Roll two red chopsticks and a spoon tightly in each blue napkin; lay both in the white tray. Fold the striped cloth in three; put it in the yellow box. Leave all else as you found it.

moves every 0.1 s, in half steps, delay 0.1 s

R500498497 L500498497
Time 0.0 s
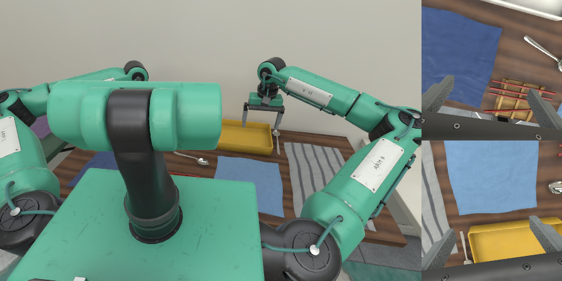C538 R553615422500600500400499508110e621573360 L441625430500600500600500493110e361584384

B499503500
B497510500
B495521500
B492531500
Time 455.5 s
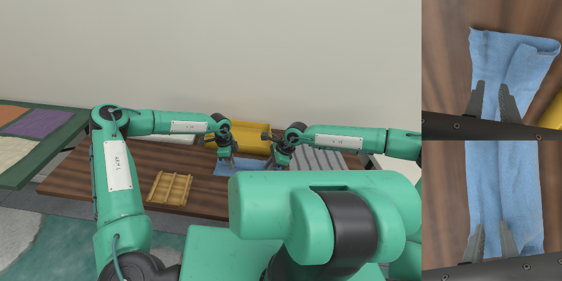C538 R566664413470595509510494599022e653584355 L531664419531595499519495598022e434587376

hold
hold
hold
hold
R500510503503500500492 L500510503504500499492
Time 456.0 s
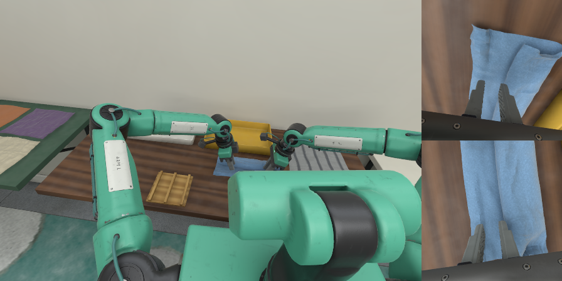C538 R565664413470595509513494599022e653583355 L531665419531595500516495598022e435587376

R500520508506502500500 L500522508
R500524506 L500526506503500500500
R500524500 L500524500
R500518497e493506507 L500518497501500499500
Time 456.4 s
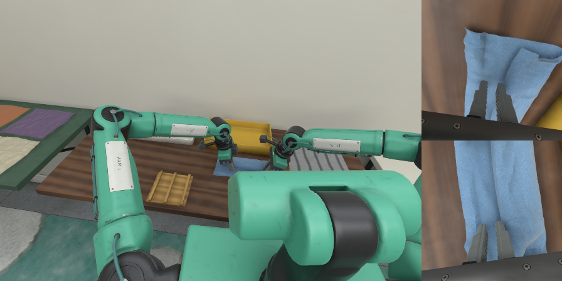C538 R565668414470595512514492599014e653585356 L531669420531595502516492598014e435589377

R500510497 L499510499
R499504499 L499506499
R500504497 L500504497
hold
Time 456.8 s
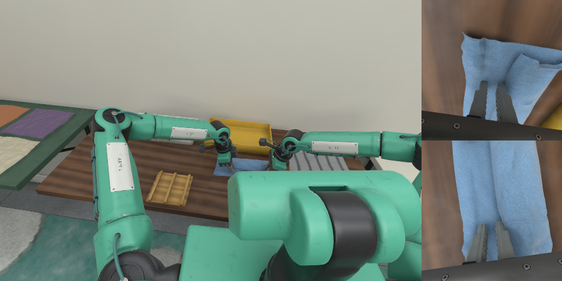C538 R565671414470595512514492599014e652585356 L531672420532595503516492598013e435591377

hold
hold
hold
R499504496499500499506 L499504493499500501506
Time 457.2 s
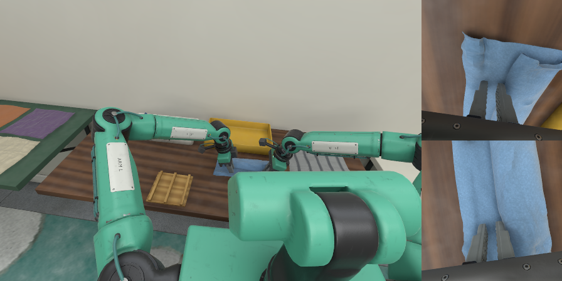C538 R565671414470595512514492599014e652585356 L531672420532595503516492598013e435591377

R499504493497500500511 L499504490496500501511
R500504492 L499504490
R500504492497500500505 L499504490497500500505
R500504492497500500500 L497504489
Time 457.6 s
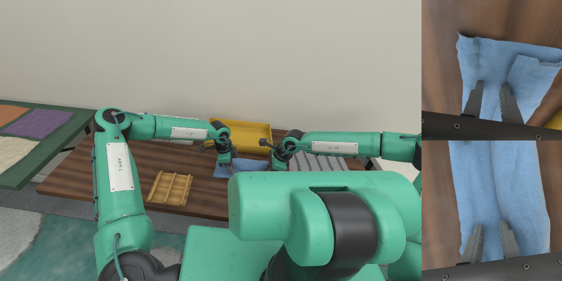C538 R565671413470595511514493599029e652586356 L531672419532595501516494598029e435591377

R500504492497500500505 L499504490499500501505
R499504490497500500500 L499504490497500503500e504498501
R499504490497500500505 L499504490497500500505e506500503
R500504492 L499504493
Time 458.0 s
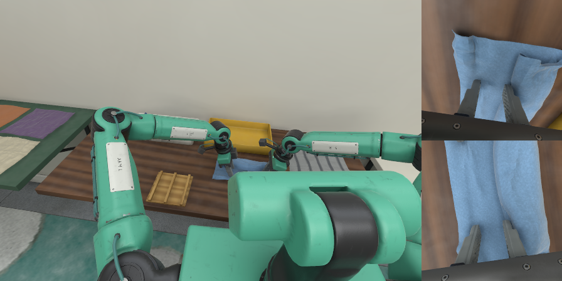C538 R565671412470595509514496599039e653586356 L530672417531595499516496599039e435590377

R500504492500500500506 L499504493499500501506
R499504490 L499504493
R499504490499500499505 L499504493500502500505
L499504493
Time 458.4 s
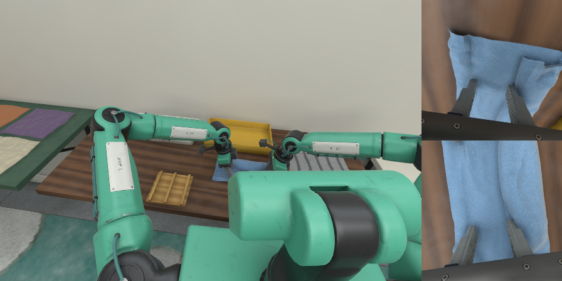C538 R565671411470595508514496599049e653586356 L530672416531595498516497599049e435590377

R499504493500500500505 L499504493500500500505
R499504490 L499504490499500501500
R499504490
hold
